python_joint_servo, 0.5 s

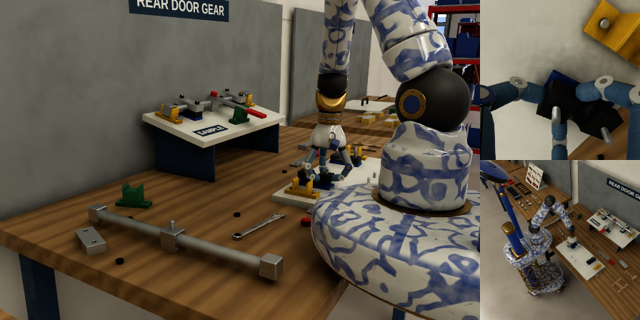R joints 25 29 -22 127 25 26 -67, 320 -251 42, 2 -1 -100, 100 -1 2, 37, tips 0 -25 132, 24 13 133, -24 13 133. Torso joints 579. Base. Camera -27 742 376, 50 -82 -26, -85 -52 0
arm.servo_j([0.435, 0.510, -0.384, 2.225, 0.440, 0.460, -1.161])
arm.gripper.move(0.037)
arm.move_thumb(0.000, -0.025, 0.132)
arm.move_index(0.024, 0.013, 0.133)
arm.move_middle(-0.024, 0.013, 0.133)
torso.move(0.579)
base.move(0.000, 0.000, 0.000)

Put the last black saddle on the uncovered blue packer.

arm.servo_j([0.457, 0.530, -0.361, 2.228, 0.459, 0.433, -1.181])
arm.move_thumb(0.000, -0.026, 0.132)
arm.move_index(0.025, 0.013, 0.133)
arm.move_middle(-0.025, 0.013, 0.133)
